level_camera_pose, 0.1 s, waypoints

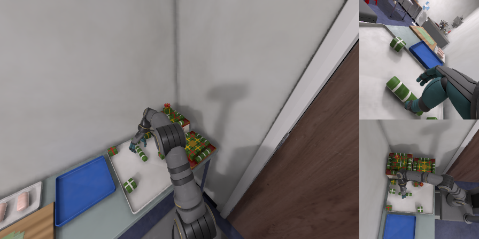R -231 553 462, 1 100 0, -77 1 -64, 49, tips 13 9 105, 17 70 105, 3 70 105. Base. Camera 620, 0 59 80, 100 0 0
R442638366501600500423501436049t500500500i500500500m500500500 B500500500

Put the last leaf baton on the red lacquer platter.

R442638366500600501423500436049 B501500500
